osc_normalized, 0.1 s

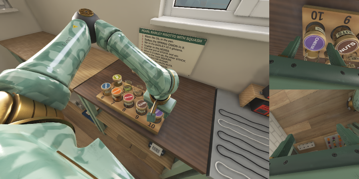R 29 -605 729, 0 -1 -100, -1 100 -1, 110. L 414 134 922, 22 0 -98, -1 100 0, 68. Base. Head 40 45. Camera 154 52 1313, 54 45 -71, 64 -77 0

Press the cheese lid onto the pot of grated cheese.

[0.000, 0.000, 0.000, 0.000, 0.000, 0.000, -1.00, 0.000, 0.000, 0.000, 0.000, 0.000, 0.000, -0.24, 0.000, 0.000, 0.000, 0.000, 0.000]
